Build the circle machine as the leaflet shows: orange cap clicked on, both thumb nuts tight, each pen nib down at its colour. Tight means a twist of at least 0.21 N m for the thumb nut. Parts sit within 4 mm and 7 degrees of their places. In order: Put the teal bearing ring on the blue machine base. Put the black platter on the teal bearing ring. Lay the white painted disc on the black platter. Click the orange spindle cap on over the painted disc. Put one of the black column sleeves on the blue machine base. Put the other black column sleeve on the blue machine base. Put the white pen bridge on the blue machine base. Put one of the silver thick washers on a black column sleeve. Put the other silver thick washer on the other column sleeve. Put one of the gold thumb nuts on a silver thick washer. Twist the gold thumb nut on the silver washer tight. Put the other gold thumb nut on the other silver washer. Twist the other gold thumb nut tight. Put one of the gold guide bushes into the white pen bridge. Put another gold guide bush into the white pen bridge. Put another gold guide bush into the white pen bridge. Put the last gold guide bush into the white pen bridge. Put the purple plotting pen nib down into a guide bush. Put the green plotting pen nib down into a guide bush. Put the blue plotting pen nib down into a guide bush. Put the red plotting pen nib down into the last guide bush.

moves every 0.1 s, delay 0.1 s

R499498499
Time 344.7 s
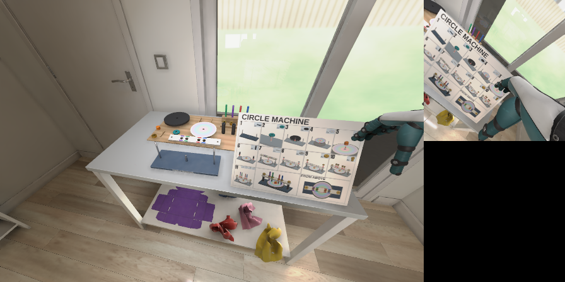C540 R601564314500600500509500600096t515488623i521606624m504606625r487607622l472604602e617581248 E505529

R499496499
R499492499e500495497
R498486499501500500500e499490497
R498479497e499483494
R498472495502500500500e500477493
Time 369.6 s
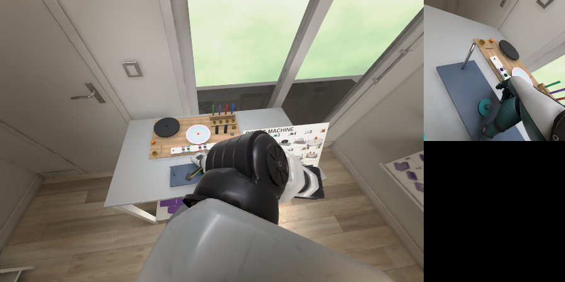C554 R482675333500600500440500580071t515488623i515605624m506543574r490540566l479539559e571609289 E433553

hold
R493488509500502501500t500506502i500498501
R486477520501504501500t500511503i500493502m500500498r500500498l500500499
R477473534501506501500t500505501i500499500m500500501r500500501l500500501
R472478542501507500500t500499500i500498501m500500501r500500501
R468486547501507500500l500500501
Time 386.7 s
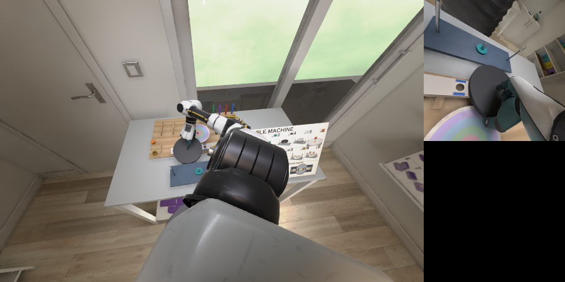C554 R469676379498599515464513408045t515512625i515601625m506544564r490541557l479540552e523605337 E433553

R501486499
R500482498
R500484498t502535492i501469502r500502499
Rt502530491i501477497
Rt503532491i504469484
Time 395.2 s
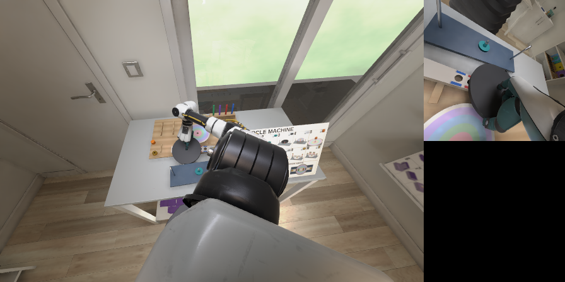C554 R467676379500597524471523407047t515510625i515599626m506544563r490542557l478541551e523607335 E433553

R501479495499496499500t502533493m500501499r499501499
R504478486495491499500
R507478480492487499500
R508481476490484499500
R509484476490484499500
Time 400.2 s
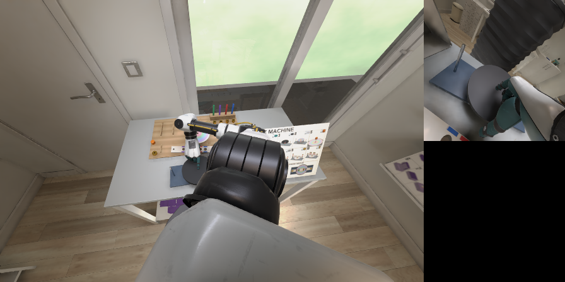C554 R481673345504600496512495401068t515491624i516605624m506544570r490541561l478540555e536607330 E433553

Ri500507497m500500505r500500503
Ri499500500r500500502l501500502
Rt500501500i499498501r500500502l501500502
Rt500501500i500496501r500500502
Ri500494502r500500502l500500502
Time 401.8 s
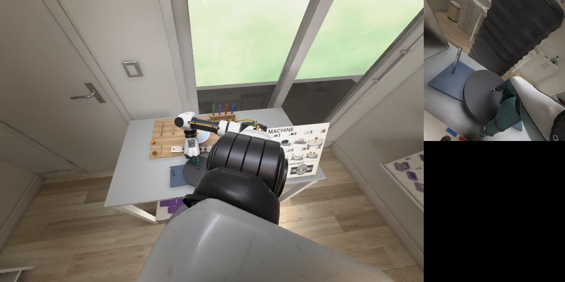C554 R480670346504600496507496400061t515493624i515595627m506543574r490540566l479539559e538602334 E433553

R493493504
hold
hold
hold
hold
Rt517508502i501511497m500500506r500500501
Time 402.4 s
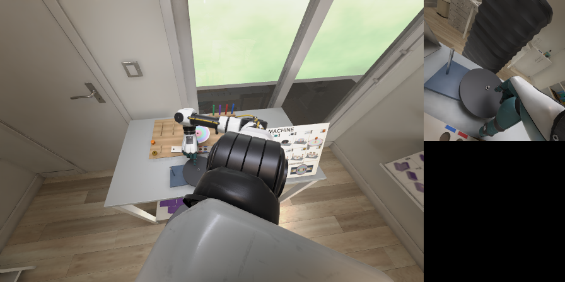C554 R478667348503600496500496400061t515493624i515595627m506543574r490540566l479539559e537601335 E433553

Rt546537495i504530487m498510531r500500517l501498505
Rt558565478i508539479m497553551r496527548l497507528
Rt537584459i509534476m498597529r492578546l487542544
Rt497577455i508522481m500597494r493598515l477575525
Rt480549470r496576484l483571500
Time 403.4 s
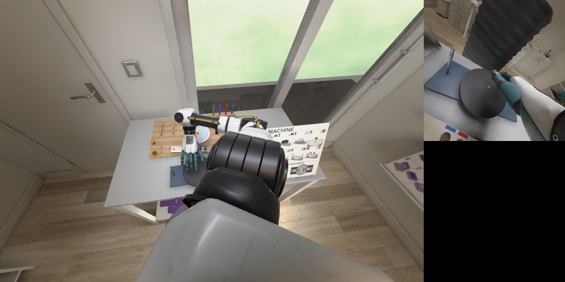C554 R478668348503600496500496400000t552591589i528627613m506571620r486581620l463588604e537601334 E433553

Rt476486508m500444442r506433441l518434460
Rt484491504i500488506r503478449l515468452
Rt494496501m500499488l506495473
Rt500498499m500500493r500500497
R499498500501501500500t500498499m500501495r500501498l500500497
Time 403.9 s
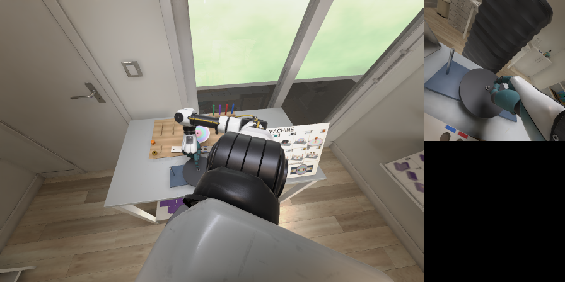C554 R478667348503600496500496400000t533580595i529610621m505539568r490537560l479537557e537601334 E433553

R493495504501505500500l500500498
R486491510501511500500t500499501r500500498
R481490514502517500500r500500499l500501499
R480491514502520500500
R482494513502521500500
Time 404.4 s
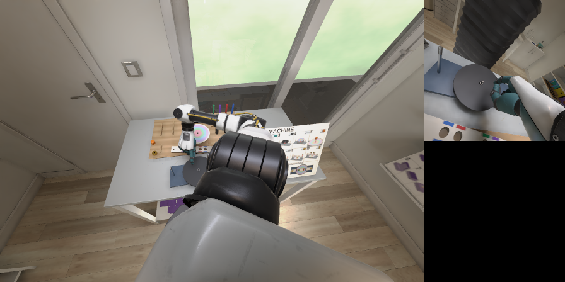C554 R472665352503600498481498402000t533578595i529610621m505540564r490538559l478538554e536599337 E433553

R485495512502521500500
R487497511503522500500
R489498509502522500500
R491499508502521500500
R492499508502521500500
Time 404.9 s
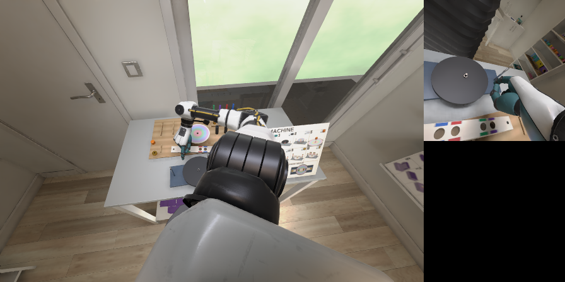C554 R466664358503600500448501415000t533578595i529610621m505540564r490538559l478538554e538595339 E433553

R493500507502521500500
R494501507501522499500
R495501507501522499500
R495501507502522499500
R496501506502521500500
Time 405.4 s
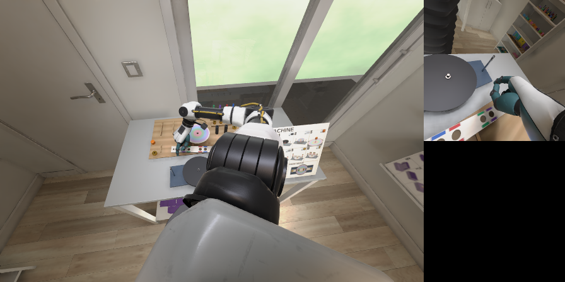C554 R463665362505600501419505442000t533578595i529610621m505540564r490538559l478538554e542590340 E433553

R497502506501521500500
R498502506501521499500
R499502506501521499500
R499502506501521499500
R500502506501522499500
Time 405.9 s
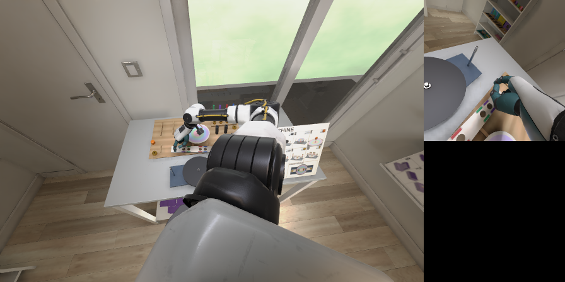C554 R462667366507600500404506474000t533578595i529610621m505540564r490538559l478538554e547586340 E433553

R501502506501522499500
R501502506501522499500
R502502506500521499500
R502502505500521499500
R503502506500522499500
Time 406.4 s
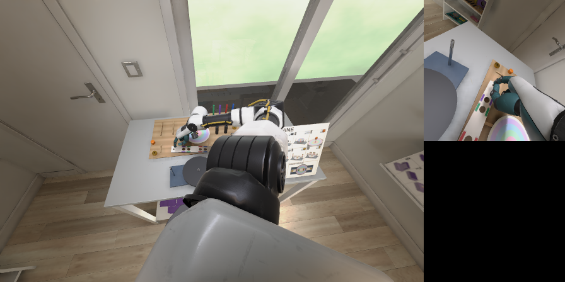C554 R463668369508600498400508506000t533578595i529610621m505540564r490538559l478538554e550586338 E433553

R504502506501522498500
R505502506500522498500
R505502506500522499500
R506502507500521499500
R507502507500521499500
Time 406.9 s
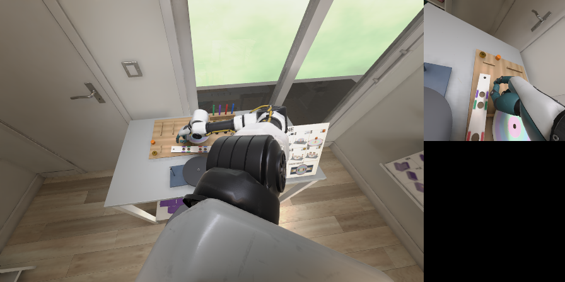C554 R466670372509599494409510541000t533578595i529610621m505540564r490538559l478538554e552590335 E433553

R508501507500522498500
R508501507500522499500
R509501508500522499500
R510501508500521499500
R511500508499521498500
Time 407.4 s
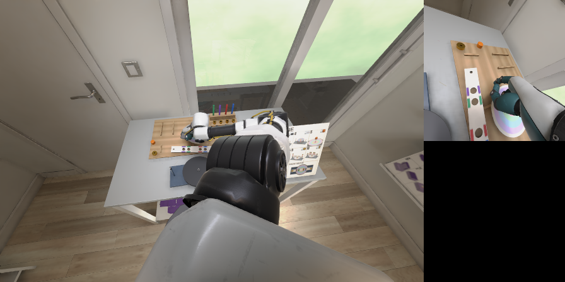C554 R471671377507599490432512572000t533578595i529610621m505540564r490538559l478538554e554593332 E433553

R512500509499521498500
R513499509499522499500
R514499509500522499500
R516498510500521499500
R516498510499521499500
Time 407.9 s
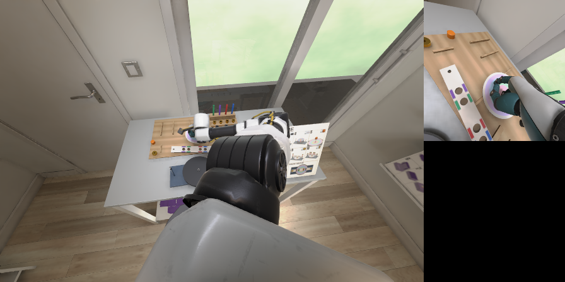C554 R477671381505599487459514590000t533578595i529610621m505540564r490538559l478538554e554592332 E433553

R516498510499521499500
R515499508499521499500
R511502506500516499500
R505506503500510500500
R501506500500505500500
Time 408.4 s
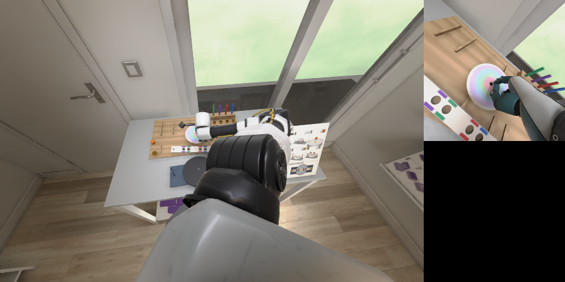C554 R483673385501599485487516598000t533578595i529610621m505540564r490538559l478538554e554592332 E433553

R500503499
R499500499
hold
hold
hold
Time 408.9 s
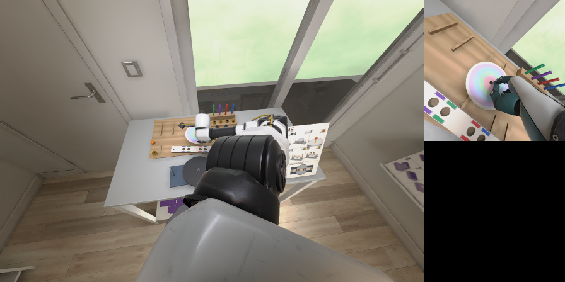C554 R483673385501599485488515598000t533578595i529610621m505540564r490538559l478538554e553595331 E433553

R497506500501500500500
R495513501
R494518500501500500500
R496516500
R498513499
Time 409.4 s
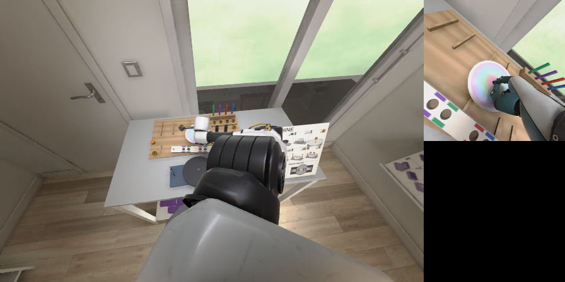C554 R482680385501599486488514598000t533578595i529610621m505540564r490538559l478538554e550605325 E433553

R500510499
hold
hold
Ri500499500
hold
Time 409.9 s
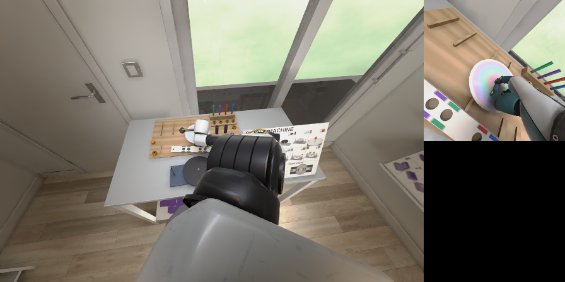C554 R481681386501599487488513598000t533578595i529610621m505540564r490538559l478538554e549607323 E433553

hold
R500492498
R500482494500499499500
R502478481
R504480466502499500500
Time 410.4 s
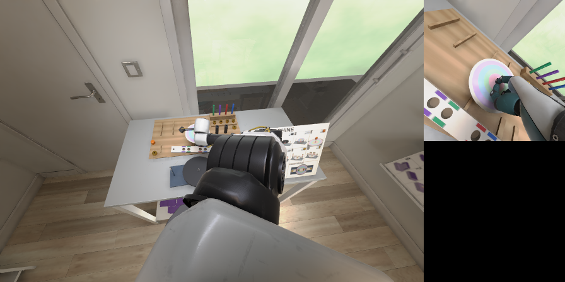C554 R483677381502599487487513598000t533578595i529610621m505540564r490538559l478538554e552602325 E433553

R504481452503500501500
R503480445504501501500i500500501
R502481440505499501500
R502484440505497500500
R504488440504493500500i500501499
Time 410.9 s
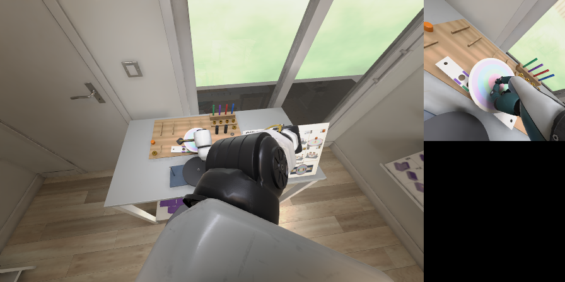C554 R484669358501600495486505599000t533578595i529610622m505540564r490538559l478538554e564600317 E433553

R506492439504489501500i500501499
R509496440503486501500
R510498440502485501500i500499500
R510499443502485500500
R509501448502485500500
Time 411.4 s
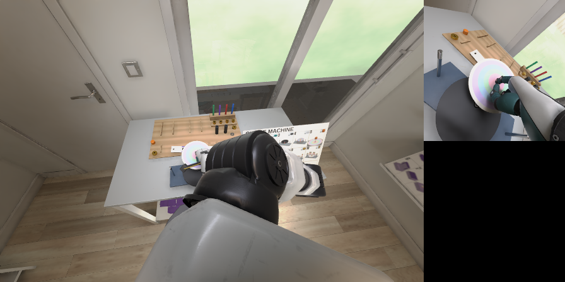C554 R489667328500600500463500593000t533578595i529609621m505540564r490538559l478538554e573608281 E433553

R506506462501489500500
R503509478500493501500i500501500
R501509491
hold
R499501500
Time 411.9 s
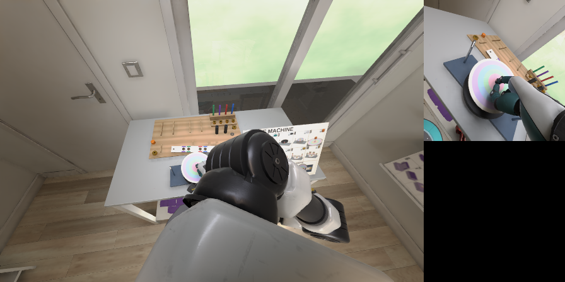C554 R491670320499600501455499589000t533578595i529610622m505540564r490538559l478538554e573607264 E433553

hold
hold
hold
hold
hold
hold
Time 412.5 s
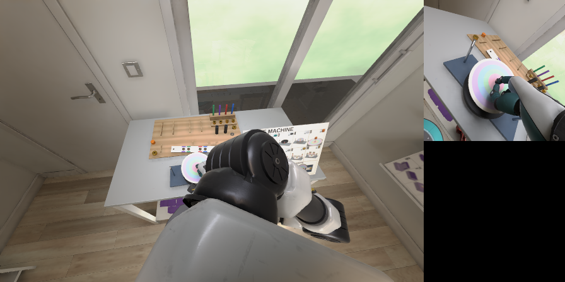C554 R491671320499600501455499589000t533578595i529610622m505540564r490538559l478538554e573607264 E433553

Ri500501499
R498499500
hold
hold
R498499499i500499500
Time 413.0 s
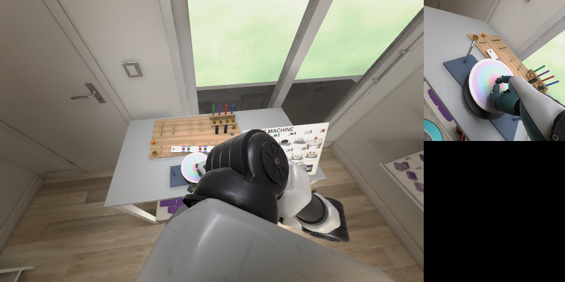C554 R491671320499600501455499589000t533578595i529610621m505540564r490538559l478538554e573607264 E433553

hold
Ri500499501
Ri500499501
hold
Ri500501500
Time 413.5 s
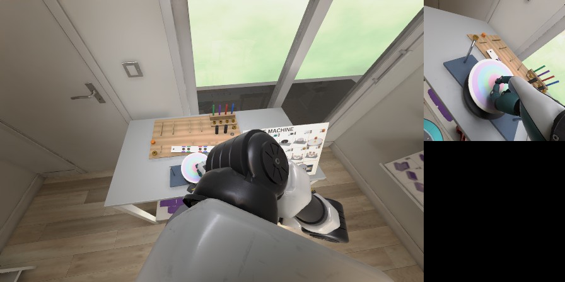C554 R491671320499600501455499589000t533578595i529608622m505540564r490538559l478538554e573608264 E433553

hold
R499499500500499499500
R500500501499499499500
R499501501
R499502501
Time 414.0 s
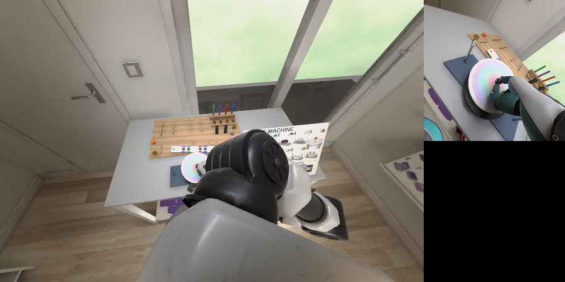C554 R491671321500600500454500589000t533578595i529610622m505540564r490538559l478538554e574607266 E433553

Ri500501499
hold
hold
hold
hold
Ri500499501
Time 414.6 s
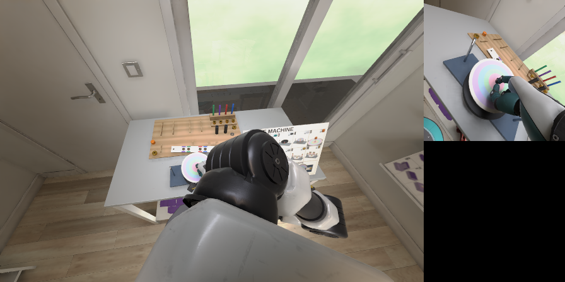C554 R491672321500600500454500589000t533578595i529611621m505540564r490538559l478538554e573607266 E433553

Rt499490511i499499502m500499507
Rt495465527i497497502m500502528r500500502l500500501
Rt490438530i496496502m500527553l500500502
Rt487432519m501559551r500501505l500501504
Rt487445504i498497502m501556531l501501503
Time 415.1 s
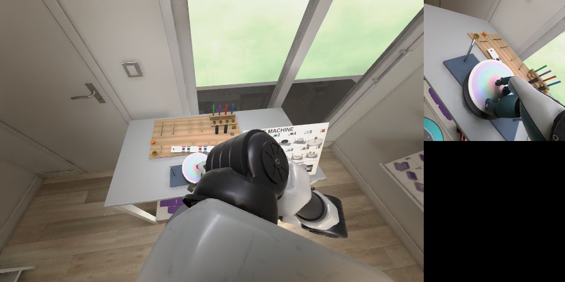C554 R491672321500600500454500589048t524522627i525607624m505564618r490538561l478538556e573607266 E433553

Rt491466496i499498501m501536507r500502504l501501504
Rt495483496i498497501m501525500r500502503
Rm501527500r500501501
Ri497495502m501530499r500501501
Ri496493503m501532498
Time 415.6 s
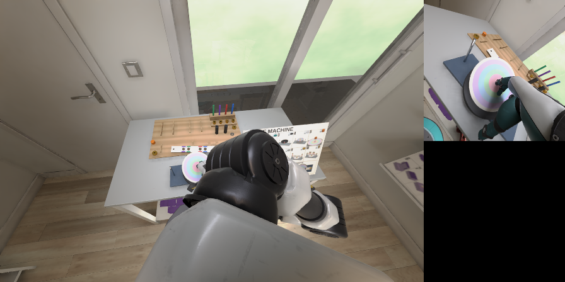C554 R491671321500600500454500589096t515488623i526611622m505588624r491540566l479539560e573607266 E433553

Ri496491503m502535497
Ri496490503m502538495
Ri495489504m502540494
Ri495487504m503541493
Ri494485505m503540493
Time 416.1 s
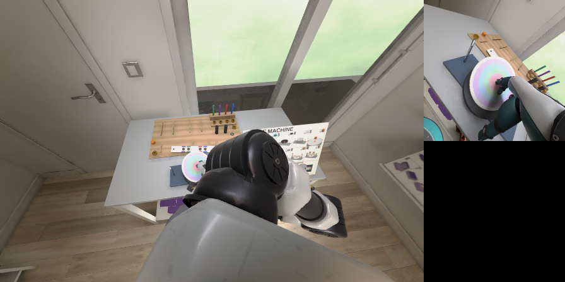C554 R491670321501600500454500589096t515488623i526612622m505591623r491540566l479539560e573608267 E433553

Ri494484505m503541492
Ri493483505m504541491
Ri499496501m501505499
Ri501502500m499482508
Ri501504499m498478509
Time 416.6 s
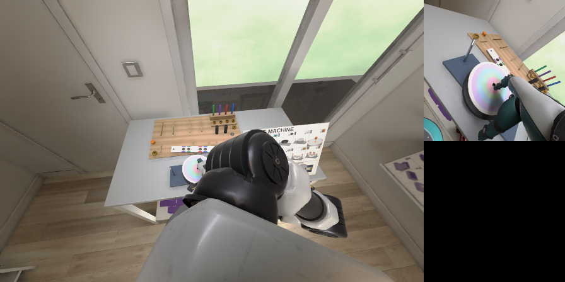C554 R491672321500600500454500589096t515488623i521598626m508622620r491540566l479539560e573607266 E433553

Ri502505498m498484505
Ri502504498
Ri502506497
Ri502508497m500499500
Ri502508497
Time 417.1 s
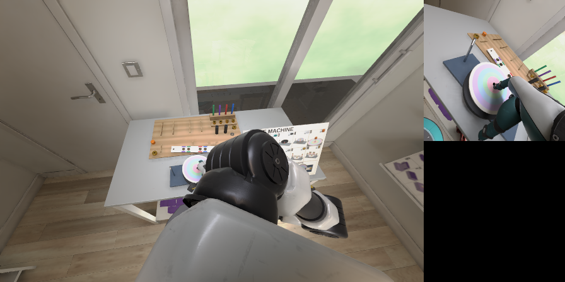C554 R491672321500600500454500589096t515488623i523601626m506607625r491540566l479539560e573607266 E433553

Ri502508497
Ri501508497
Ri501507497
Ri500502499
Ri499500500
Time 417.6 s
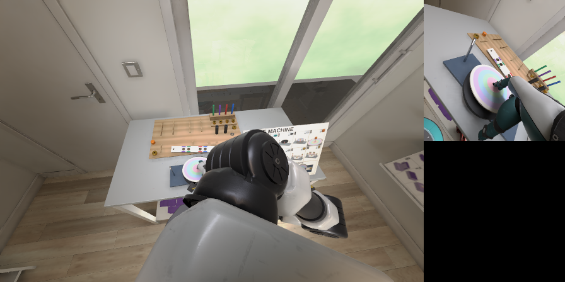C554 R491672321500600500454500589096t515488623i524605625m506607625r491540566l479539560e573607266 E433553

hold
Ri500501499
hold
hold
hold
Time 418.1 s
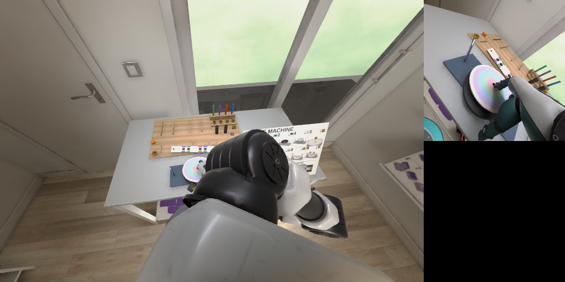C554 R491672321500600500454500589096t515488623i523602625m506607625r491540566l479539560e573607266 E433553

Ri500504498
Ri500505498
Ri501506498
Ri501507498
Ri501505498
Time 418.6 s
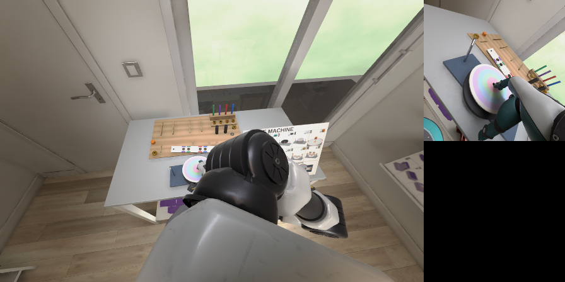C554 R491672321500600500454500589096t515488623i524607624m506607625r491540566l479539560e573607266 E433553

Ri500501500
Ri500499500
hold
hold
hold
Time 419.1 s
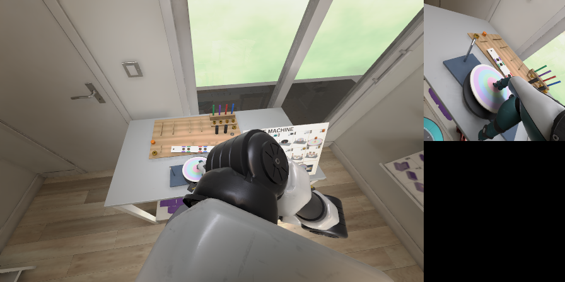C554 R491672321500600500454500589096t515488623i524606624m506607625r491540566l479539560e573607266 E433553

hold
hold
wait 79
R499500499
hold
R500500499
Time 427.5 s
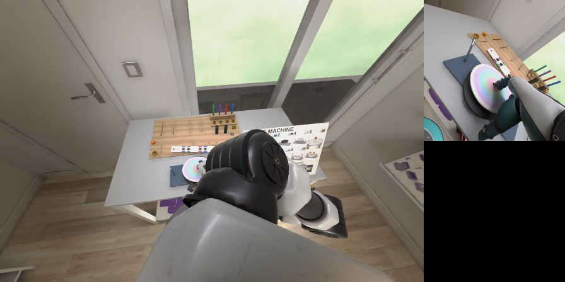C554 R491672321500600500454500589096t515488623i524606624m506607625r491540566l479539560e573607266 E433553

R500500498
R501500498
R501499498
hold
R500499499
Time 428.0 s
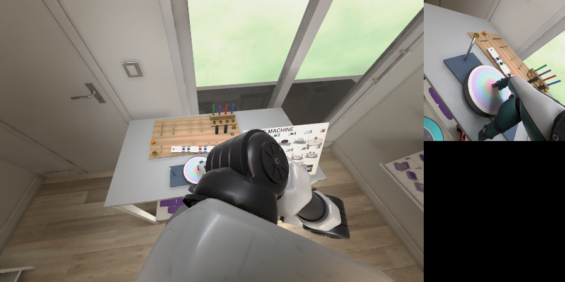C554 R492672320500600500454500589096t515488623i524606624m506607625r491540566l479539560e574607266 E433553

R500499499
hold
hold
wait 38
R502497511
R505495521
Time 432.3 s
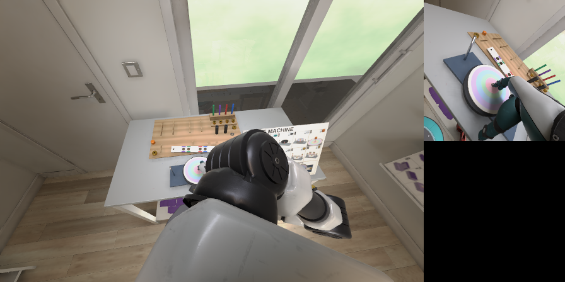C554 R493672321500600500454500589096t515488623i524606624m506607625r491540566l479539560e575605268 E433553

R506499523
R504506515
R501509506
R499508500
R498506498
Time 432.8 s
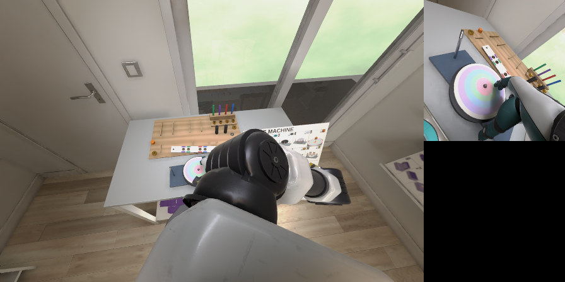C554 R495674328500600499454500589096t515488623i524606624m506607625r491540566l479539560e578601281 E433553

R498505498
R498503498
R498501498
R497500497
R497500497m501498501
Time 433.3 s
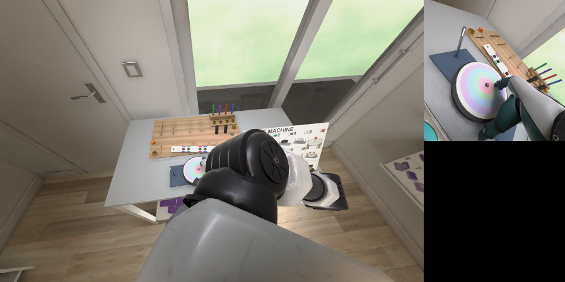C554 R494676327500600500454500589096t515488623i524606624m505608625r491540566l479539560e577603279 E433553

R497500496m502497501
R497500496
R497498497
R498495498
R498488498m501497501
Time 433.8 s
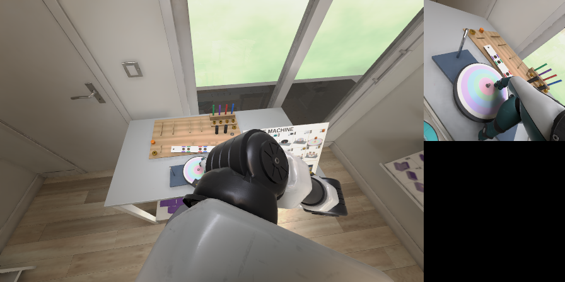C554 R493675326500600500454500589096t515488623i524606624m507607625r491540566l479539560e577604277 E433553

R498483499m500499500
R499487499m499501499
hold
Rm499501500
hold
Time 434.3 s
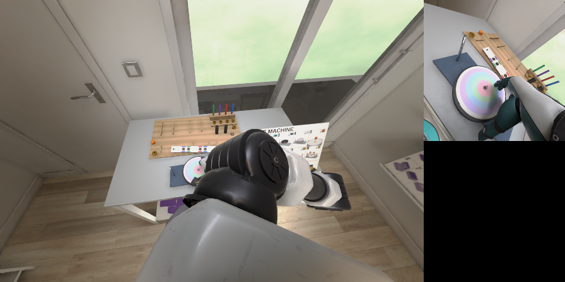C554 R494671326500600500454500589096t515488623i524606624m506606625r491540566l479539560e578602280 E433553

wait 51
R498498499t500517502i500483502m500488500
R497496500
R492490504500501500500t500514501i500486501m500489500
R485485510500503500500t500510500i500490500m500488500
R472484520500506499500t500510500i500490500m500488500
